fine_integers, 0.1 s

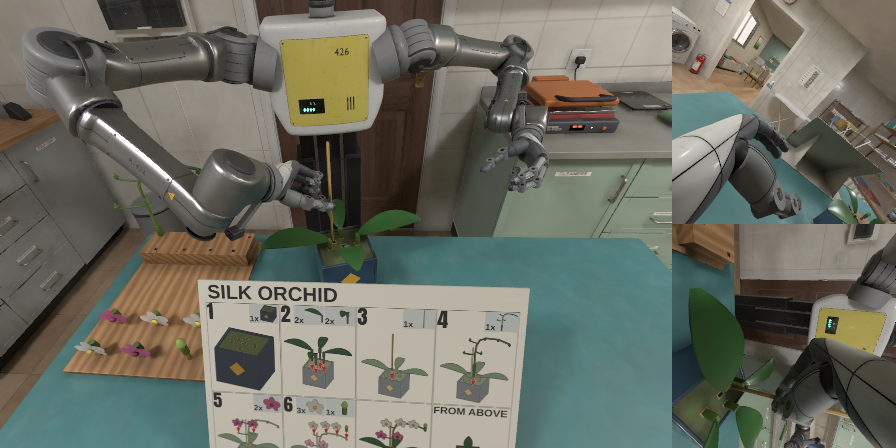R 475 -30 205, -8 82 -57, -99 -14 -7, 0, tips 16 36 134, 18 54 135, 7 47 76, -11 44 67. L 423 353 200, 34 -90 -26, -93 -36 0, 61, tips 12 -12 134, 25 -90 135, 6 -89 135, -11 -44 71. Base. Camera 1025 -40 593, -78 4 -63, 8 100 -5
47541,-2970,20523,-17817,14909,8642,0,1623,3645,13416,1811,5438,13520,684,4684,7563,-1085,4449,6725,42287,35258,20014,16944,-11701,13026,6117,1230,-1213,13375,2533,-8976,13509,637,-8923,13478,-1062,-4357,7104,0,0,0

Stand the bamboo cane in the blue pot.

47551,-3016,20489,-17731,15045,8943,0,1648,4143,13288,1794,5376,13460,682,4684,7555,-1083,4450,6717,42298,35243,20016,16946,-11705,13026,6129,1255,-1182,13379,2534,-8992,13510,638,-8938,13482,-1060,-4357,7113,0,-4,-2
